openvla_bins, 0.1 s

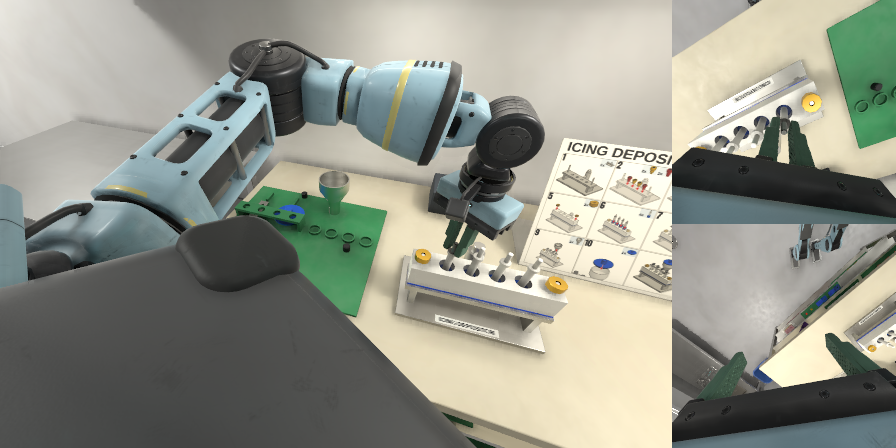R 425 161 -21, 0 73 68, -67 -51 55, 110. L 212 38 479, 0 73 68, -55 -57 61, 13. Base. Head 48 43. Camera 1409, 0 -74 -68

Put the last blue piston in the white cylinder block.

128 128 128 128 128 128 255 128 128 128 128 128 128 46 128 128 128 128 128
